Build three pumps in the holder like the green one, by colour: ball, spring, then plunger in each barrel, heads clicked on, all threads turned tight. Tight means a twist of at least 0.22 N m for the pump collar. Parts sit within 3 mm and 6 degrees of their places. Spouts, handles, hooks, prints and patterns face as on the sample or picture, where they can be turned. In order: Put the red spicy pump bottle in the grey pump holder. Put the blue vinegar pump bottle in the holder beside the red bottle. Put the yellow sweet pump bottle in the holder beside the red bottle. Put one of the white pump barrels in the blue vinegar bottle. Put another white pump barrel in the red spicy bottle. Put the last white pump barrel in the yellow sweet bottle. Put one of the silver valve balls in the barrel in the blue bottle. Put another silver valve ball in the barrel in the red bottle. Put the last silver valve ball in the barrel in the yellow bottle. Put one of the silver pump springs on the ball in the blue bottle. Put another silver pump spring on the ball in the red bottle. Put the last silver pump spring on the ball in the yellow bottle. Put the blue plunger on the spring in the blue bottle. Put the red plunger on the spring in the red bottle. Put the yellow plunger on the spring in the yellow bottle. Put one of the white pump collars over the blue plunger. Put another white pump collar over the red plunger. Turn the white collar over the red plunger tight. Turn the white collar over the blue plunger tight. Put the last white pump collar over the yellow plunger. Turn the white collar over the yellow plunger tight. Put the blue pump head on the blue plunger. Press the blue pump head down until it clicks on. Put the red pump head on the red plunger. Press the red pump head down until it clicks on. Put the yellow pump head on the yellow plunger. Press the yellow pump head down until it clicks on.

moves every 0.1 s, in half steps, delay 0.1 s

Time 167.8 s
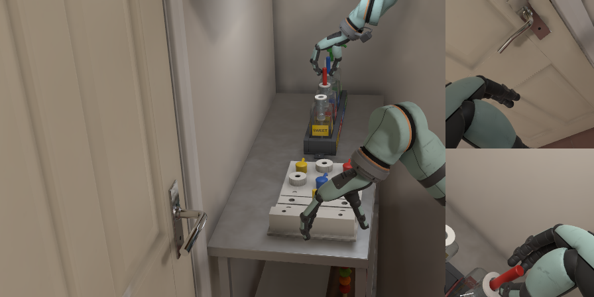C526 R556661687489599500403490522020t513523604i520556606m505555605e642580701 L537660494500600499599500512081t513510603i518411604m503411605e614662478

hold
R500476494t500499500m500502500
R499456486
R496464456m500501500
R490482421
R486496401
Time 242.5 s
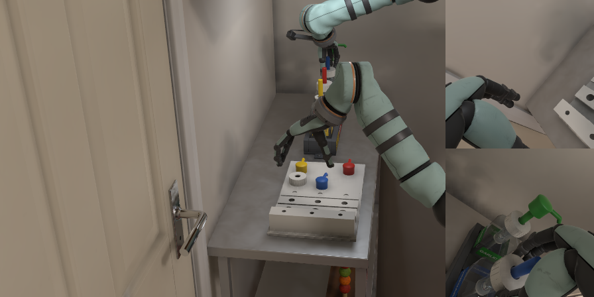C526 R561669709500600501546499589040t513514604i520566605m505566605e621603678 L530660556500600499596500470081t513510603i518411604m503411605e594663510

R504494500498430500500t500496500i500504500m500504500
R504496500500412500500i500503500
R504496500500406502500t500497500i500501500
R502498500498406500500
R502496500498406500500
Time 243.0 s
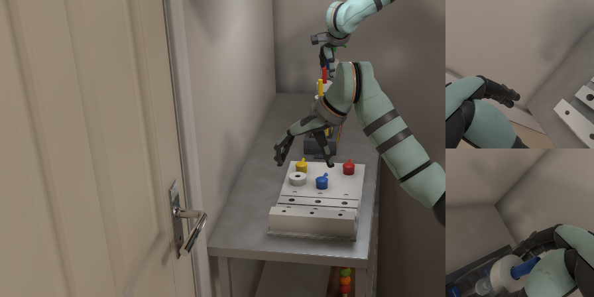C526 R561669709501600500459500591047t513510604i520569605m505569605e637594694 L531660556500600499596500470081t513510603i518411604m503411605e594663510

R502498500500406500500t500499500e558500541
R502498500500404502500
R502498500498406502500
R502496500498410500500
R500496502500414500500
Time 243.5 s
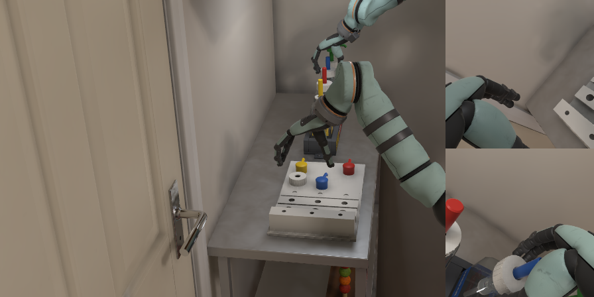C526 R561669709501600501403501526048t513509604i520569605m505570605e651596703 L531660556500600499596500470081t513510603i518411604m503411605e594663510

R498496502500416502500e516558509
R500496500498414502500
R502498500498408500500
R502498500500404500500
R502498496500422502500
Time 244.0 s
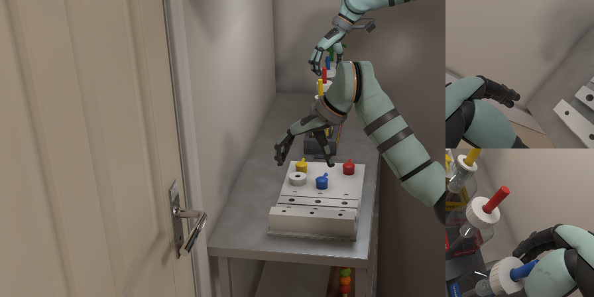C526 R561668709500600500417500445048t513509604i520569605m505570605e648612701 L531660556500600499596500470081t513510603i518411604m503411605e594662510

R500498494500450502500t500501500i500499500m500499500
R502496496500474500500t500505500i500495500m500495500
R504496498500490500500
R504496498t500505500i500495500m500495500
Rt500504500i500495500m500495500e496510496
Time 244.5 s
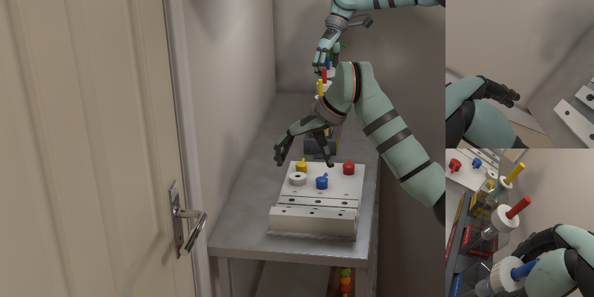C526 R561668709499600500428499431039t513513605i520564605m505564605e640614696 L531660556500600499596500470081t513510603i518411604m503411605e594662510

R502498498502512498500t500499500i500498500m500495500
R502500498502526498500t500505499m500498499
R504500500500552500500t501512498i499497499m500497498
R504498500500582500500t502517497i499494499m500495498
R504498498500596500500t502515498
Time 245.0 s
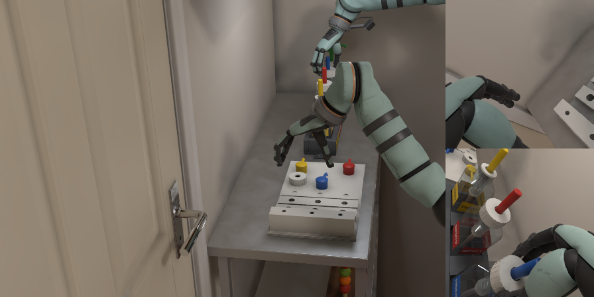C526 R561669709502600501404502473036t512515604i520564605m505563605e651613703 L531660556500600499596500470081t513510603i518411604m503411605e594663510

R502498496500594502500t502515498i499492499m500493499
R502498496500592502500
R502498496498592502500m500492498
R500498498500594500500
R500498498502598500500e455492477
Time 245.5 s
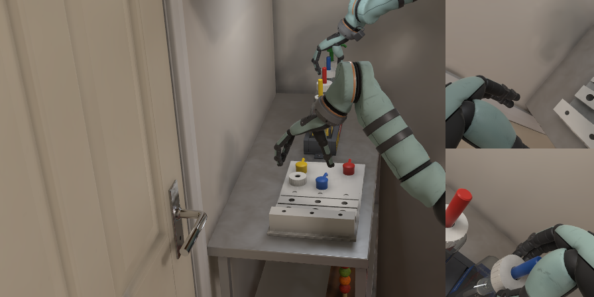C526 R561669709501600499419501558035t512515604i520563605m506563605e652602704 L530660556500600499596500470081t513510603i518411604m503411605e594663510

R500498500502604500500
R502498500500606500500e426498456
R502498498502604498500
R500498498502604498500
R502498498502604498500
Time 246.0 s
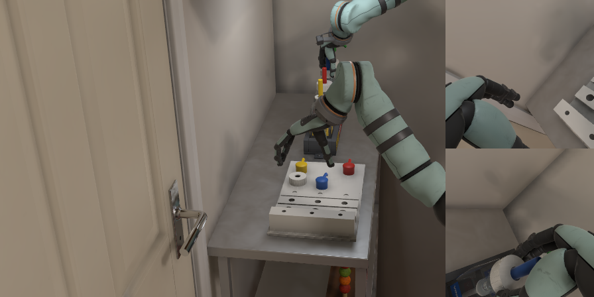C526 R561669709499600500494500600035t512515605i520563605m506563605e634602692 L530660556500600499596500470081t513510603i518411604m503411605e594662510

R502498498500596498500e421520415
R502498498500588498500
R502496496500562498500
hold
R506498496500504500500t503515497
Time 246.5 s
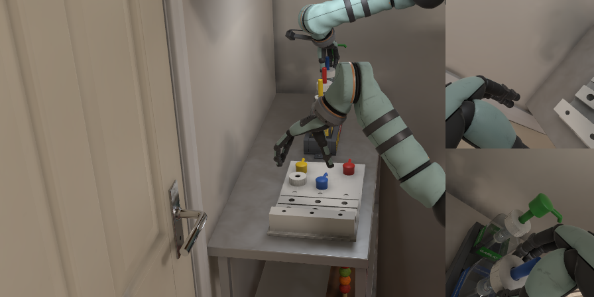C526 R560669709500600500556500583035t512515605i520563605m506563605e619608674 L530660555500600499596500470081t513510603i518411604m503411605e594663510

hold
hold
hold
hold
hold
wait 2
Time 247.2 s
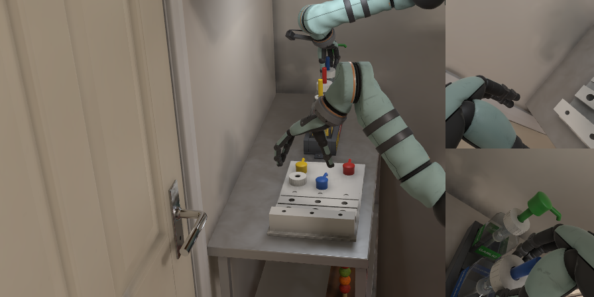C526 R561669709500600500556500583035t513515604i520563605m506563605e619608674 L530660556500600499596500470081t513510603i518411604m503411605e594662510

Rt502510498i499495499m499496499
R506498498500498500500t500502500i500499500m500499500
R506496498500496500500t500499500i500501500m500501500
R504496500500490500500t500499500i500501500m501501500
R502496500500472500500t500498500i500502500m500502500
R504496500500454500500t500498500i500502500m500503500
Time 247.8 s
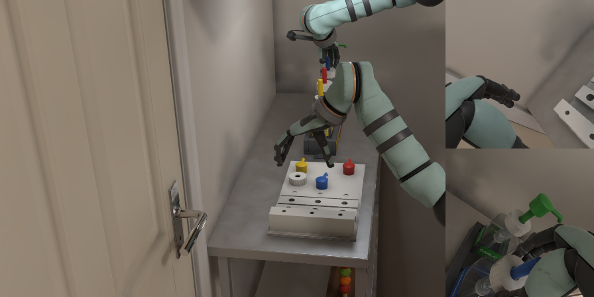C526 R561669709500600500541500591040t513512605i520566605m506565605e622605679 L530660556500600499596500470081t513510603i518411604m503411605e594663510

R506496500500432500500t500496500i500505500m500505500
R504496500500414502500i500504500
R502496500498406502500i500502500
R502496500498404500500
R502498500500404500500e565496548
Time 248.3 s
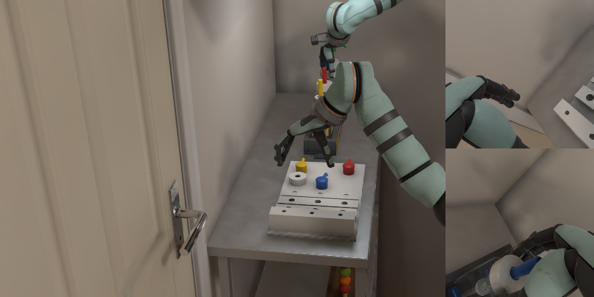C526 R561669709500600500459500591048t513509605i520569605m506569605e639601696 L531660556500600499596500470081t513510603i518411604m503411605e594663510

R502498500500404500500
R502498500498404500500
R502496500498406502500
R502498500498410502500
R502498502500412502500
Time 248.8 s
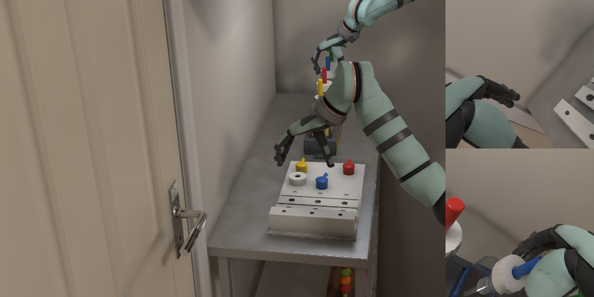C526 R561669709501600500406501533048t513509605i520569605m506569605e653602705 L531660556500600499596500470081t513510603i518411604m503411605e594663510

R500496502500410502500
R500496502498408500500
R500498500498406500500
R500498498500406502500
R500498494500426502500
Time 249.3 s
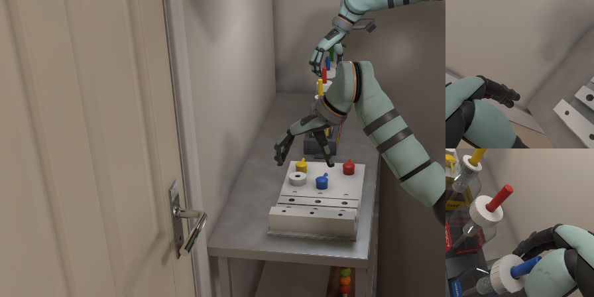C526 R561669709500600500418500443048t513509605i520569605m506569605e647614701 L530660556500600499596500470081t513510603i518411604m503411605e594663510

R502498494500454500500t500502500i500498500m500498500
R504496496502478500500t500506500i500495500m500495500
Ri500495500
Rt500505500i500495500m500495500
R502496500500502500500t500504500i500495500m500495500
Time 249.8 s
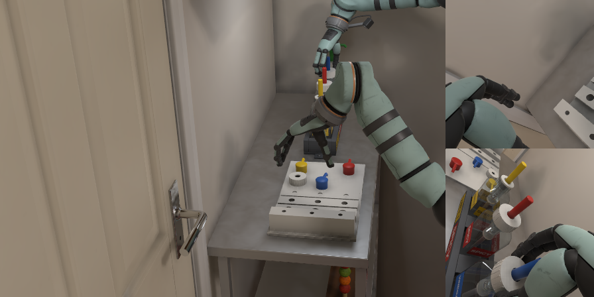C526 R561669709500600500428500431038t513513605i520564605m506564605e641616696 L531660556500600499596500470081t513510603i518411604m503411605e594663510

R502498500500514500500t500501500i500499500m500499500
R502498498500530500500t500508499i499498500m500498499
R502498498500558500500t501514497i499495499m499495498
R504498500500586498500t502515497i499493499m499493498
R504498498500596500500t502516497i499491498m500492498
